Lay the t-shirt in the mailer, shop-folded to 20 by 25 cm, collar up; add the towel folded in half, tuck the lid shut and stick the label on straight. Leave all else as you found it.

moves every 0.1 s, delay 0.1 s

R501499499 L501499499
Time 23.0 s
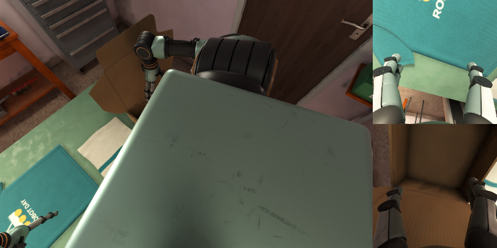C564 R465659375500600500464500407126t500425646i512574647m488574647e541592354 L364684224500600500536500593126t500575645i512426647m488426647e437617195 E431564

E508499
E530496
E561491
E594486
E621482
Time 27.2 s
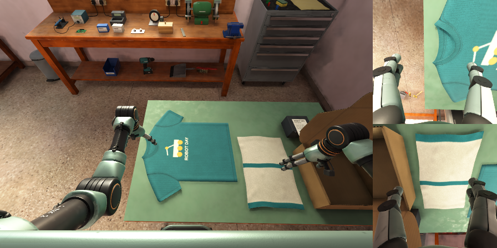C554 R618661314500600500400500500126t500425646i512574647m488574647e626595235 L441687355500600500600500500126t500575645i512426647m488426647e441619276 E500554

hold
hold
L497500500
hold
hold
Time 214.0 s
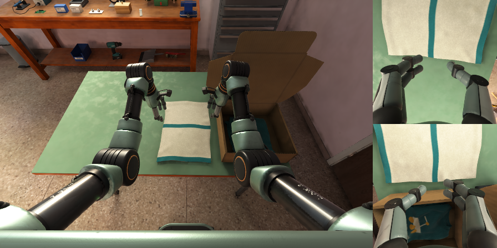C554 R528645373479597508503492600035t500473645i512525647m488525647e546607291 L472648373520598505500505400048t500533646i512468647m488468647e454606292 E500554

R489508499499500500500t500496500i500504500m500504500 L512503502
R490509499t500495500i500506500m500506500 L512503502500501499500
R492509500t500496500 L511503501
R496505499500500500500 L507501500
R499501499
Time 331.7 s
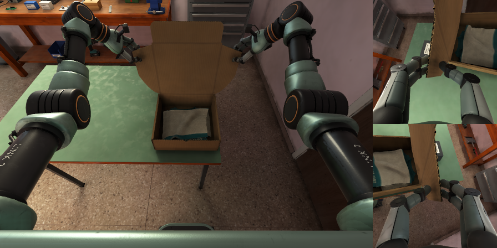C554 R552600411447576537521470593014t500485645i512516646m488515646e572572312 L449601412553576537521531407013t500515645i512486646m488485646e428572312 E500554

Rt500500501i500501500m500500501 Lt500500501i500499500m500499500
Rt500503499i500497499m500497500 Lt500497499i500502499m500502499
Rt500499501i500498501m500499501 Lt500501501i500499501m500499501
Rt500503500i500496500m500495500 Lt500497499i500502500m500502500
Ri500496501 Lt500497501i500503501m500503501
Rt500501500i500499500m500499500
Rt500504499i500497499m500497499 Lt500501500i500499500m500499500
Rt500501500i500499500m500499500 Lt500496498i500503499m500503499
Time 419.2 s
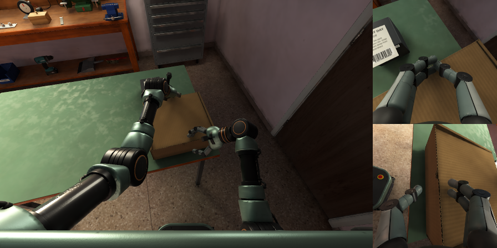C554 R508657339429568518478455587051t500466646i512533647m488533647e548628250 L484651406520576562595500470000t500506645i512496647m488497646e459605292 E500554

hold
R500495499 L494494496
R501488500 L489488493500501501500
R501483501m500497500 L486484493502503502500
R502483501t500501500i500499500m500504501 L486484492503505502500
R502484502m500506501 L486485492505507503500
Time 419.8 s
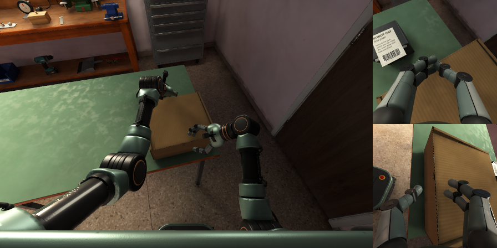C554 R508652339430569517478456587047t500466646i512533647m488526646e548628250 L479646404520576562594502467000t500506645i512496647m488497646e458608289 E500554

R502485503500499500500t500503500i500497500m500504501 L485487492506510505500
R502487503500498500500t500504499m500499500 L485490492507512506500t500500499i500500499m500499500
R502488504500498500500t500503500i500497500m500498500 L485492492508513506500t500502500i500497500m500497500
R503489504500498500500t500506499i500496499m500495499 L483493491509513506500t500505500i500493500m500493500
R503489504500497500500t500513497i500490498m500490498 L482493490510513507500i500495500m500494500
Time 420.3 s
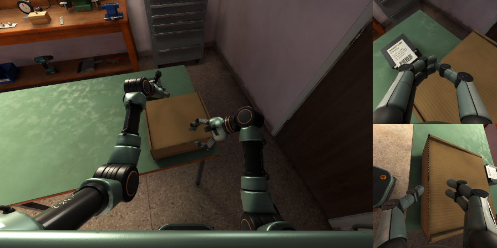C554 R509645341429569515476456587043t500469645i512531647m488529646e549627255 L471641400527570566585516449000t500507645i512495646m488496646e452613283 E500554

R503490504500497500500t500501500i500498500m500499500 L482493490510512507500t500505500i500495500m500494500
R504490505500497500500t500508498i500493499m500494499 L481494490510512507500t500504500i500496500
R504491506500497500500t500499502i500499501m500500501 L481495489509512507500m500497500
R503491507t500503500i500497500m500498500 L481496489509512507500i500497500
R504491508500498500500t500512497i500491498m500491498 L481496489510512506500
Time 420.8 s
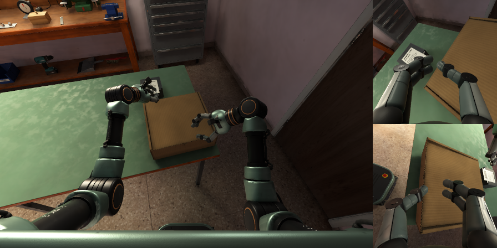C554 R511641344429569511471457585028t500478644i512524646m488522645e552625262 L462638395533562571569535437007t500513645i512489646m488489646e442619276 E500554

R505491509500497500500t500503501i500496501m500497501 L480496488511512506500t500502500i500498500m500498500
R505492508499497500500t500501501i500497501m500497501 L482496489511511507500
R505491509500497500500t500498501i500501501m500501501 L482497489511511507500m500498500
R505492510500498500500t500511496i500491497m500491497 L482498489511511507500i500499500
R505493511500498500500t500504500i500495500m500496500 L482499489511511507500t500501500i500498500m500498500
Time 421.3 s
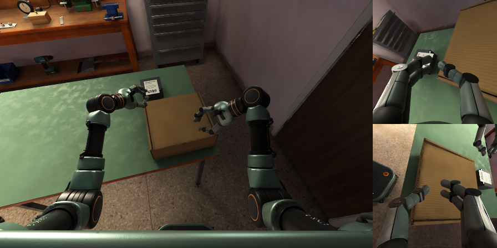C554 R514636350428569507467457584020t500482645i512519646m488518646e556622269 L451636389542551575547558433011t500515645i512486646m488486646e428622268 E500554

R505493511500497500500i500497501 L484499490511510507500
R505493511500497500500t500499503i500499502m500499502 L485500491511509506500t500502500
R506494513500498500500t500501502i500497501m500497501 L485500490512510507500
R507495513500498500500t500504499i500496499m500496499 L485501490512510507500t500502500i500498500m500498500
R507495513500498500500t500515493i500487495m500488495 L485502490512509507500
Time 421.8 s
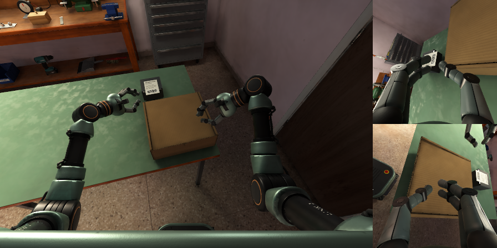C554 R516633356428569503463458583010t500487645i512514647m488514647e559618278 L443636385550542576528575440015t500517645i512485646m488485646e416622261 E500554

R507495514500498500500t500505500i500495500m500495500 L486502491512509507500t500502500
R507497514500498500500i500497501m500498501 L487501491512509506500
R507497514t500498503i500500502m500500502 L486503491512509506500i500499500m500498500
R504498508t500501501i500497501m500497501 L487503491513508507500i500499500
Rt500506497i500495498m500495498 L487503491513508507500t500502500i500498500
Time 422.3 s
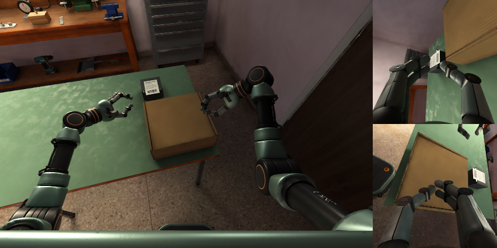C554 R520632364428569500460458582000t500493645i512507646m488507646e562612286 L434637380559531575507590457019t500519645i512483646m488482646e407619257 E500554

Rt500515492i500488494m500488495 L488504490513507506500
Rt500524485i500480489m500481490 L488504491513507506500i500498500m500499500
Rt500519490i500485493m500486493 L489504492512506505500
Rt500511495i500491496m500492496 L489504492511505505500m500499500
Rt500503499i500497499m500497499 L490506491509504504500
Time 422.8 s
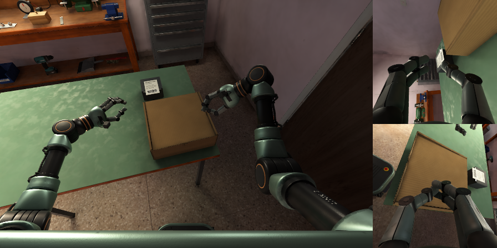C554 R520632364428569501460458582000t500499643i512502645m488503645e562612287 L428640375565520573493598479023t500521645i512480646m488481646e402617255 E500554

Rt500498501i500501501m500502501 L490506492506503503500
Rt500498500 L494503495503502502500
hold
hold
hold
hold
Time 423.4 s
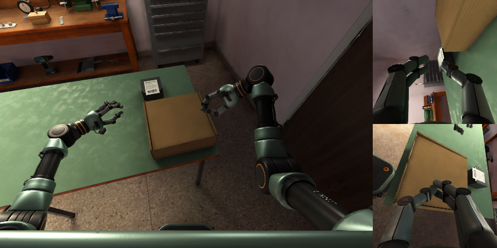C554 R520632364428569501460458582000t500496644i512504646m488505646e562612287 L424642373567517572488598487023t500521645i512480646m488481646e400616254 E500554

hold
L502498498
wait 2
L501498499
R501499499m500499500
hold
B502507493
Rt500501500 B506519481
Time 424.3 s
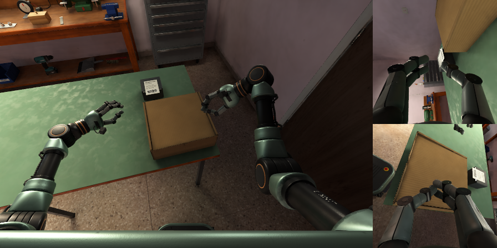C554 R520632364428569501460458582000t500496644i512504646m488505646e562612287 L425642373567517572488598487023t500521645i512480646m488481646e400616254 E500554

R499499499 B510532468
L496502501500500499500 B514543458
B517552450
B519556446
B520558443
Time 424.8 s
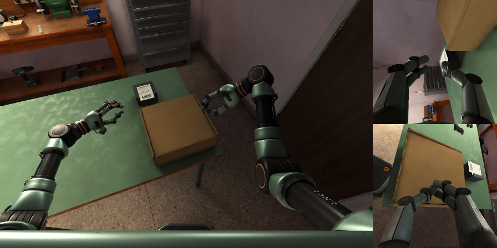C554 R520631365428569501460458582000t500496644i512504646m488504646e562612287 L424642373567517572488599487023t500521645i512480646m488480646e400616255 E500554

B518554446
B516547452
B513539460
B510529470
B505517483
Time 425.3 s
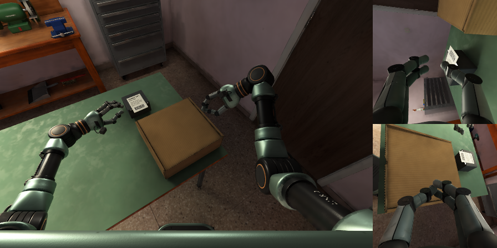C554 R521631364428570501460458582000t500496644i512504646m488504646e562612286 L425642373568517572489599487023t500521645i512480646m488480646e400616256 E500554

Rt500501500i500499499
hold
hold
hold
Rt500501500
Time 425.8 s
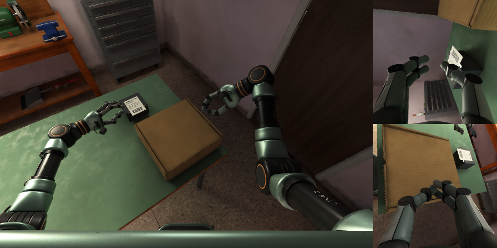C554 R521631364428569501460458582000t500496644i512504646m488504646e562612287 L425642373568517572488599488023t500521645i512480646m488480646e400617254 E500554

hold
hold
hold
hold
hold
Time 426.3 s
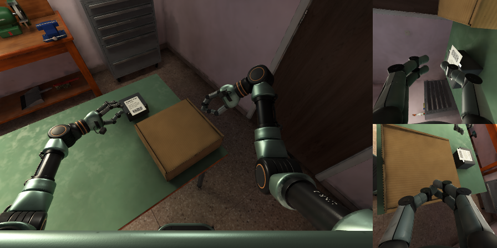C554 R521631364428569501460458582000t500496645i512504646m488505646e562612287 L425642373568517572488599487023t500521645i512480646m488480646e400616254 E500554

hold
Rm500499499
hold
hold
L501506499
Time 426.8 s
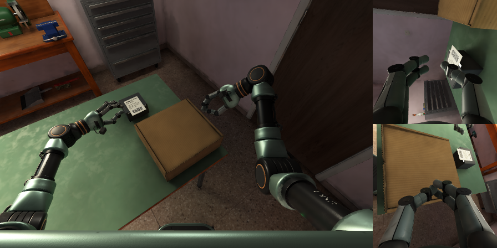C554 R520631364428569501460458582000t500496645i512504646m488505646e562612287 L425642373568517572488599487023t500521645i512480646m488480646e400616254 E500554

L501513499
L501515500
L501515500
L501515500501500499500
L500514500
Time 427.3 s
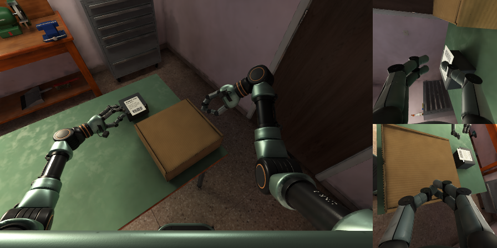C554 R521631364428569501460458582000t500496645i512504646m488505646e562612287 L425649373568517572489599488023t500521645i512480646m488480646e403617256 E500554

L500513500t500497499i500503499m500502499
L501514500t500501500i500499500m500499500
L501514501501500500500t500498500i500502500m500502500
L501513503t500500501i500500501m500500501
L502512503t500498500i500502500m500501500
